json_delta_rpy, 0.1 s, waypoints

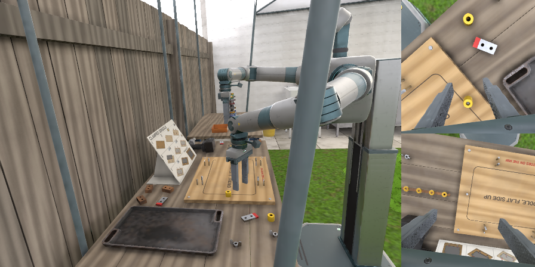R 610 -121 1057, 0 0 -100, 0 100 0, 128. L 528 364 884, 1 0 -100, 51 86 0, 62. Base. Camera 495 1292 1372, 19 -94 -27, -98 -17 -8

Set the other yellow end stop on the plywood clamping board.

{"right": {"position": {"x": 18.0, "y": -76.0, "z": -39.7}, "rotation": {"roll": -0.2, "pitch": -0.1, "yaw": -0.1}}, "left": {"position": {"x": -66.1, "y": 52.8, "z": 0.9}, "rotation": {"roll": 0.1, "pitch": 0.4, "yaw": 0.4}}, "base": {"forward": 1.0, "left": 0.4, "turn_left": 0.0}}
